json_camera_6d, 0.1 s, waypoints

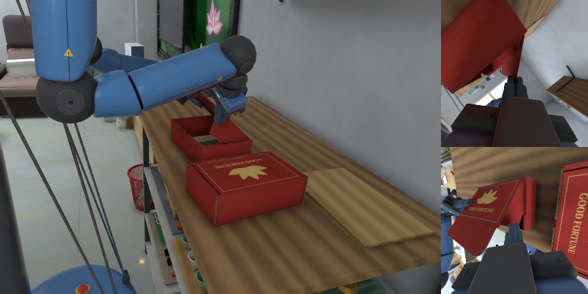R 0 -74 859, -15 48 86, 49 80 -36, 0. L -66 -145 1077, 57 54 -62, 67 -75 -4, 7. Base. Camera 431, 7 -92 -39
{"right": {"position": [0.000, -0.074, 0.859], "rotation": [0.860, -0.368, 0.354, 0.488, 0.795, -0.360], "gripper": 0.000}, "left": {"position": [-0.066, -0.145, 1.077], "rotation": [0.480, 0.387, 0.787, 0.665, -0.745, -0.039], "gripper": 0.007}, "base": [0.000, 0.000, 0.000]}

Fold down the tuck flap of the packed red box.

{"right": {"position": [-0.006, -0.100, 0.849], "rotation": [0.859, -0.367, 0.357, 0.488, 0.795, -0.360], "gripper": 0.000}, "left": {"position": [-0.068, -0.138, 1.077], "rotation": [0.517, 0.337, 0.787, 0.625, -0.777, -0.078], "gripper": 0.000}, "base": [0.000, 0.001, 0.000]}
